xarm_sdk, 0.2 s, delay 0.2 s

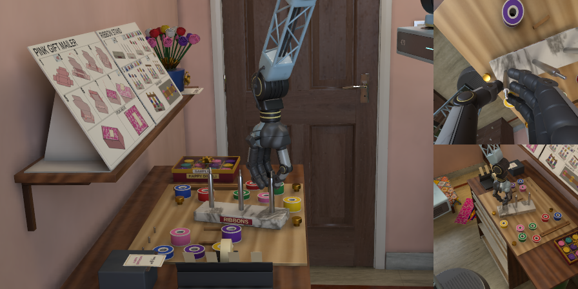R 588 62 141, 0 0 -100, 67 -75 0, 11, tips 0 -17 176, 30 12 177, 0 18 178, -30 12 177. Camera 799 1703 680, -3 -97 -25, -100 5 -4
arm.set_servo_cartesian([588.3, 62.4, 141.3, 180.0, -0.2, 41.7])
arm.set_gripper_position(64)
arm.move_thumb(0.0, -17.2, 175.8)
arm.move_index(30.3, 11.8, 177.2)
arm.move_middle(0.0, 17.6, 178.2)
arm.move_ring(-30.3, 11.5, 176.9)

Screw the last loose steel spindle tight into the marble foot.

arm.set_servo_cartesian([588.2, 62.5, 142.6, 180.0, -0.2, 43.4])
arm.set_gripper_position(75)
arm.move_thumb(0.0, -18.3, 175.9)
arm.move_index(30.3, 12.7, 177.2)
arm.move_middle(0.0, 18.6, 178.2)
arm.move_ring(-30.3, 12.1, 176.9)
